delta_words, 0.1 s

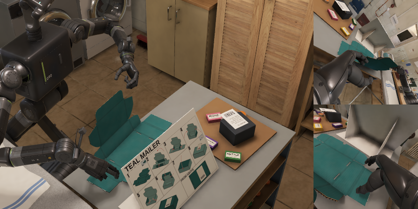R -229 1364 1142, 18 92 35, 92 -3 -40, 87, tips 15 -4 125, 24 99 125, 6 99 125, -10 41 63, -22 39 57. L -175 1232 1570, -51 12 -85, -84 -30 46, 50, tips 15 -14 124, 24 -79 125, 6 -80 125, -10 -40 66, -21 -39 59. Base. Camera 2279, -1 66 75, 100 1 0

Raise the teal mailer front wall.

R right 8 up 9 away 14 tipnear 5 ccw 18 tipright 2 open 2t500498500i500501500m500501500r500500502l500500501 L right 38 up 7 near 7 tipaway 4 cw 4 tipright 4 open 1t500500500i500501500m499500500r500500500l500500500
